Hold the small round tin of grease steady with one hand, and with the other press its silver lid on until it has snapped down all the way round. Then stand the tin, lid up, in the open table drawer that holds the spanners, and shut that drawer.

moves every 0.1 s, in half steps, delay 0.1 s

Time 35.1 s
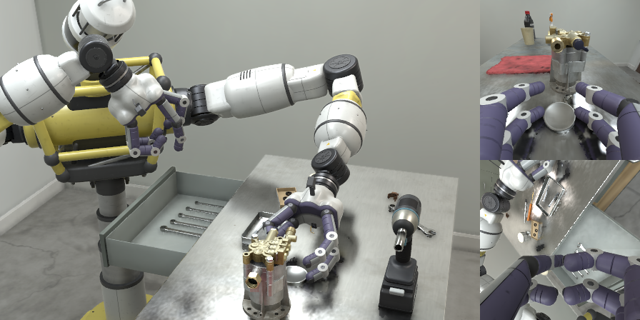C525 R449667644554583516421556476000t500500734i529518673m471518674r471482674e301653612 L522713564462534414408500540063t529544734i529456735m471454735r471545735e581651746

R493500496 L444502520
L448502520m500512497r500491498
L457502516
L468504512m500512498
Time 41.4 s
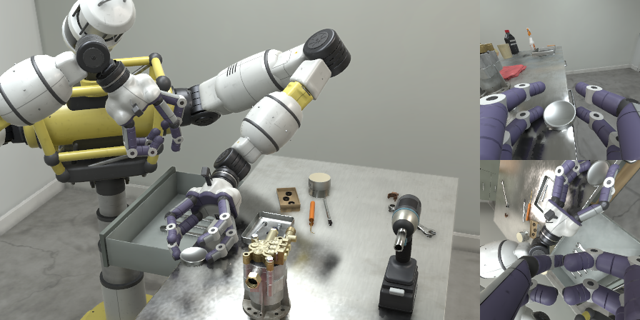C525 R448667643553583516421556476000t500500734i529518673m471518674r471482674e301653612 L461715589469524408407514535062t529544734i529457735m471452735r471548735e564626725

Lm500510498r500492499e509508509
L503496499m500510498
Lm500511498r500491499
Lm500511498r500490498
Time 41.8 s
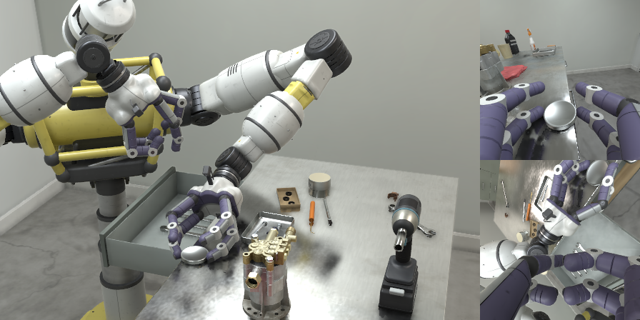C525 R448667643553583516421556476000t500500734i529518673m471518674r471482674e301653612 L462714588469524408407513535063t529544734i529456735m471453735r471549735e565627726

Lm500512498r500489498
L505498498m500512497r500488498
L516494495r500487498
L532488488m500513497r500486497
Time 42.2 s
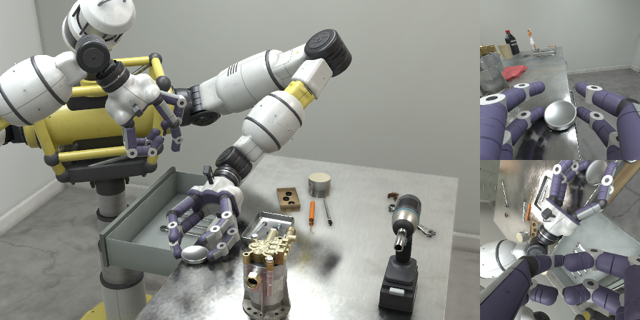C525 R448667643553583516421556476000t500500734i529518673m471518674r471482674e301653612 L464713588469524408407513535063t529544734i529456735m471453735r471549735e566627727

L546482482r500485497
L549482481m500513497r500484497
L539486487r500484497
L523490492m500514497r500483496
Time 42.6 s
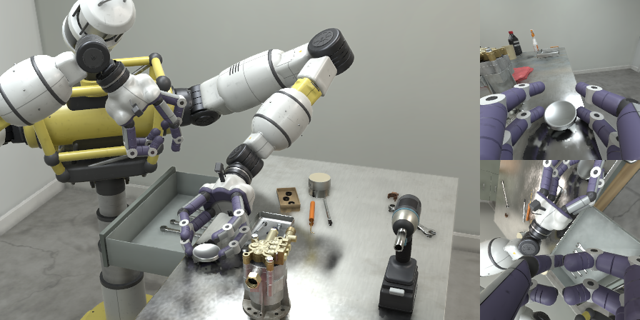C525 R448667643553583516421556476000t500500734i529518673m471518674r471482674e301653611 L472710585468524408407513536063t529544734i529456735m471453735r471548735e569628734

L508496498r500482496
Lm500515497r500482496
Lm500516496r500481496
hold
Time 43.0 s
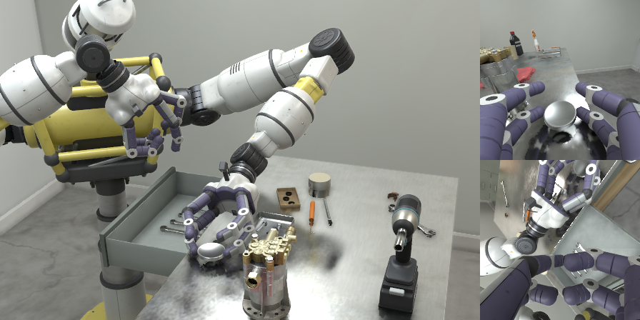C525 R448667643553583516421556476000t500500734i529518673m471518674r471482674e301653612 L474709584468524408407513535063t529544734i529456735m471453735r471548735e569628735

L477506508m500517496r500480496
L444514520
L433522523m500518496r500480495e474490447
L449524518m500519496r500479495
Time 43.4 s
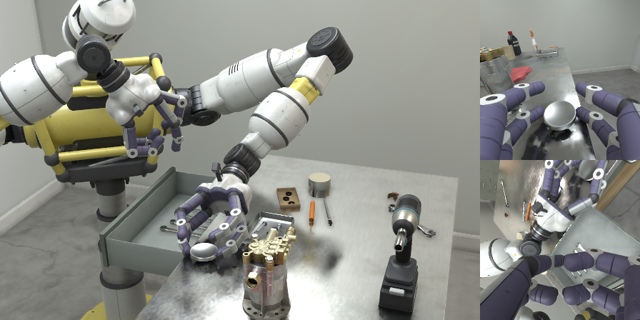C525 R448667643553583516420556476000t500500734i529518673m471518674r471482674e301653612 L465712587469524408407513535063t529544734i529456735m471453735r471547735e565626728

L474522511
L486514506t500502500i500498500m500518495r500480495
L492506502t500507500i500493500m500513496r500486496
L497502501m500512496r500487496
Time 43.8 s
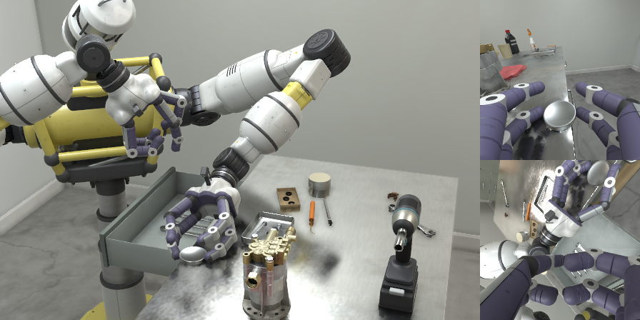C525 R448667643553583516421556476000t500500734i529518673m471518674r471482674e301653612 L461715589469524408407513535067t529546735i529454735m471452735r471547735e564626724

Lm500512496r500488496
Lm500511497r500489497
Lr500490497
Lr500491498
L500500500501502503500m500510498
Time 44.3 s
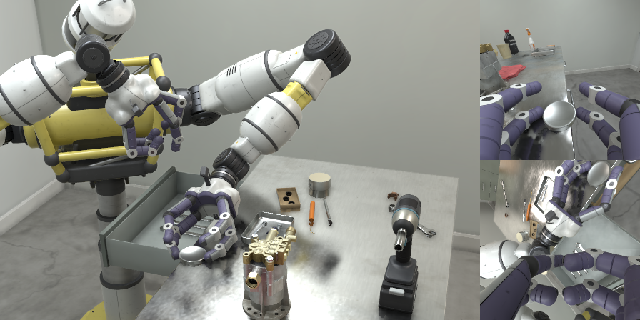C525 R448667643553583516421556476000t500500734i529518673m471518674r471482674e301653612 L461715589469524408407513535076t529551735i529449735m471452734r471547733e564627724

L503498499502500508500t500499500i500501500m500509499
L504498500504500509500t500495500i500505500m500502500r500499500
Lm500499501r500501501
Lt500495500i500505500r500501501
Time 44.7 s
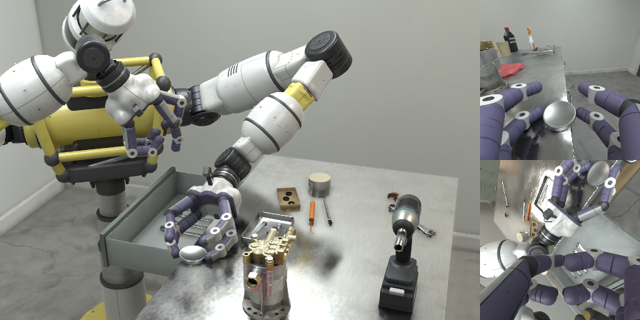C525 R448667643553583516421556476000t500500734i529518673m471518674r471482674e301653612 L461714589467524409407508536069t529547735i529453735m471451734r471548734e566628726

Lt500499499i500502499m500502500r500498500
Lt500497499i500505499m500507499r500493499
Lt500497499i500506499m500508499r500491499
Lt500496500i500507499m500509499r500490499
Lt500497500
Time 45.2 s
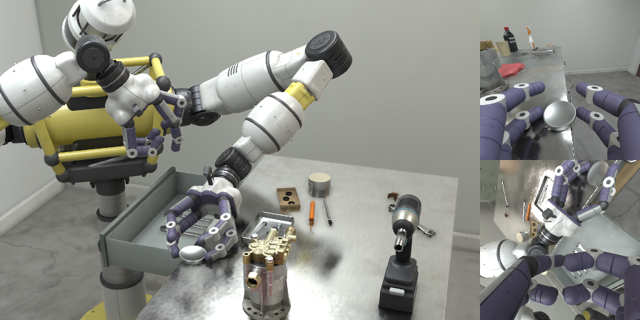C525 R448667643553583516421556476000t500500734i529518673m471518674r471482674e301653612 L461715589467524409407509536061t529544734i529457734m471451734r471548734e565628726

hold
hold
Lt500503501i500494501m500506500r500496500
Lm500507500r500495500
Lm500508500
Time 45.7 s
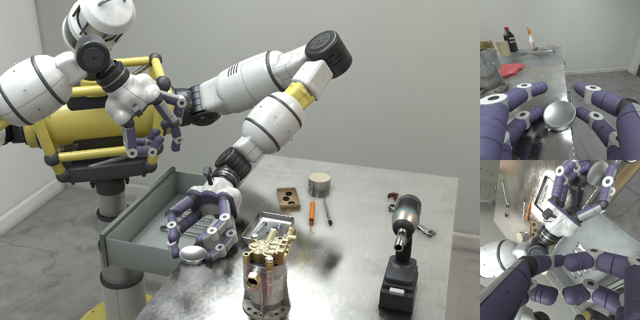C525 R448667643553583516421556476000t500500734i529518673m471518674r471482674e301653612 L461715589467524409407509535058t529542734i529459734m471451735r471548735e565628726

L498502499i500498501m500509499r500493499
Lt500502500i500497501m500507499r500494499
Lt500508500i500493500m500501499r500500499
Li500493500r500501499
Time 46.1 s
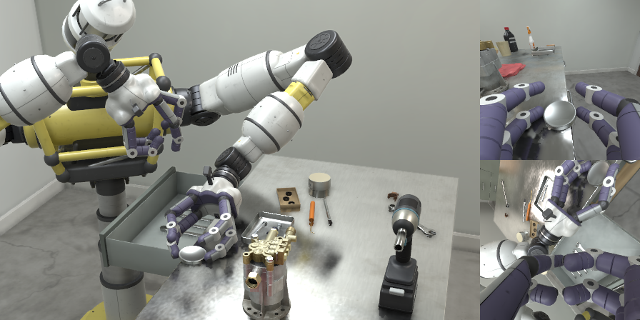C525 R448667643553583516421556476000t500500734i529518673m471518674r471482674e301653612 L461714589468524409407509535065t529545735i529455735m471452735r471548735e565628726

Lt500505500m500500499
Lm500500499r500501499
hold
Lm500499499
Lm500499500r500501500
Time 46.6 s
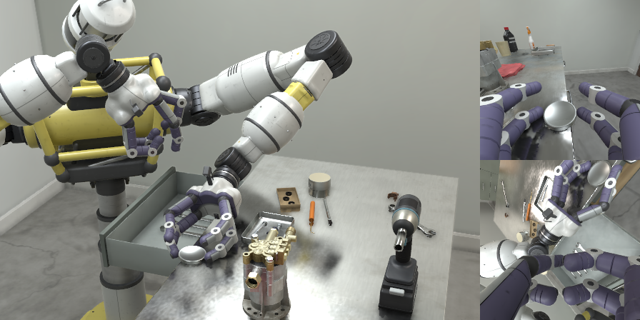C525 R448667643553583516421556476000t500500734i529518673m471518674r471482674e301653612 L461715589467524409407509536077t529551735i529449735m471451734r471550734e565628726

hold
Lm500498501
Lt500499500i500501500m500500501r500500501
Lt500495500i500505500m500504501r500496501
hold
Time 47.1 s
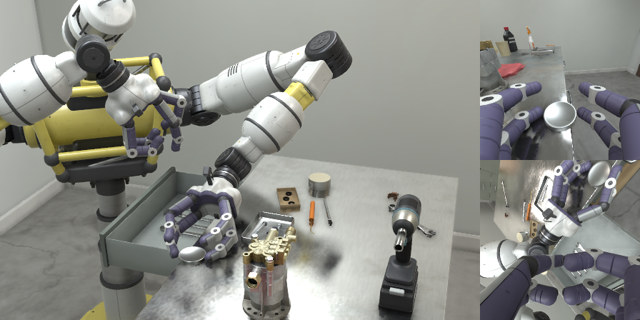C525 R448667643553583516421556476000t500500734i529518673m471518674r471482674e301653612 L461715589467524409407509536074t529550735i529450735m471451735r471550735e565628726

Lt500495500i500505500m500505500r500495500
Lt500499500i500501500m500503499r500497499
Lt500497499i500505499m500507498r500493498
L500500500t500495498i500508498m500511497r500489497
Lt500494499i500509498m500512498r500488498
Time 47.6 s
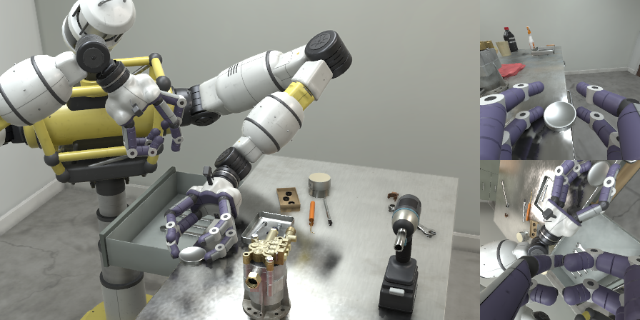C525 R448667643553583516421556476000t500500734i529518673m471518674r471482674e301653612 L461715589467524409407509535064t529545734i529456734m471452734r471548735e565628726

Lt500496499m500512498r500489498
hold
Lt500504501i500494502m500505500r500496500
L495502502m500506500
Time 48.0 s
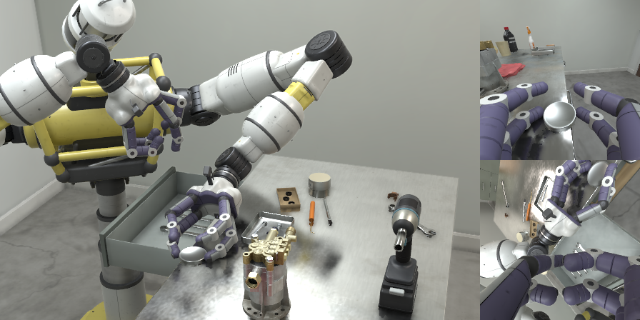C525 R448667643553583516421556476000t500500734i529518673m471518674r471482674e301653612 L461714589467524409407509536051t529540733i529463733m471452734r471547734e565628726

L489502503m500507500r500495500
L486502506t500501501m500508500r500493500
L484500505m500509499
L488502505m500510498r500492499
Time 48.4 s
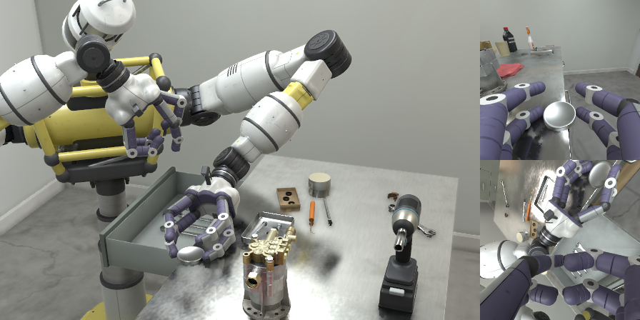C525 R448667643553583516421556476000t500500734i529518673m471518674r471482674e301653612 L459714590467524409407509536062t529544734i529457735m471451736r471547735e564627724

L495502502m500511498
Lm500512498r500491498
Lm500512498r500490498
Lm500513498r500489498
L497502501m500514497
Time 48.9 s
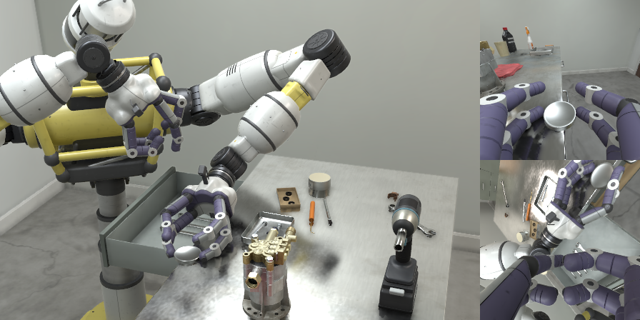C525 R448667643553583516421556476000t500500734i529518673m471518674r471482674e301653612 L458714590467524409407509536062t529544735i529457735m471452736r471547736e564626723

L489502503r500488497
L484502505m500515497r500487497
L481502506m500516497
L483502507500500500500m500516496r500486497e493500487
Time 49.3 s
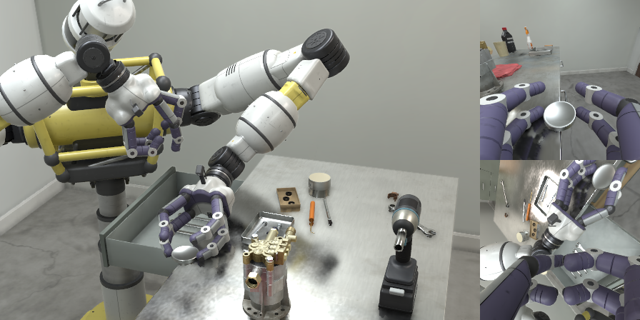C525 R448667643553583516421556476000t500500734i529518673m471518674r471482674e301653612 L456714591467524409407509535062t529544735i529457735m471452735r471547735e563626722

L483502507m500517496e495500488
L486504506499500497500m500518496r500485496e491498486
L492504502497500494500m500518496r500484496
L495506502498500492500m500519495
